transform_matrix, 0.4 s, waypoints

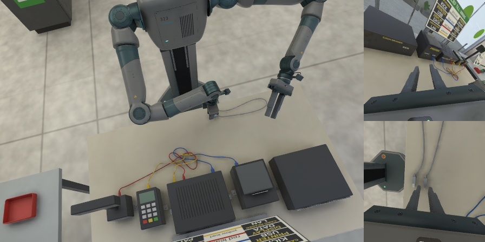R 443 73 888, 0 0 -100, 100 -2 0, 26. L 575 339 1001, 72 -54 -44, -16 -75 65, 36. Base. Camera 952 -88 2010, -42 0 -91, 22 97 -10
right matrix: 0.021 1.000 0.001 0.443 1.000 -0.021 -0.004 0.073 -0.004 0.001 -1.000 0.888; gripper: 0.026
left matrix: 0.672 -0.163 0.723 0.575 0.395 -0.746 -0.536 0.339 0.627 0.645 -0.437 1.001; gripper: 0.036
base: 0.000 0.000 0.000

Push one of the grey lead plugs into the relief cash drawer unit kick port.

right matrix: 0.022 1.000 0.001 0.443 1.000 -0.022 -0.006 0.070 -0.006 0.001 -1.000 0.867; gripper: 0.025
left matrix: 0.671 -0.163 0.723 0.575 0.396 -0.746 -0.536 0.340 0.627 0.646 -0.436 1.001
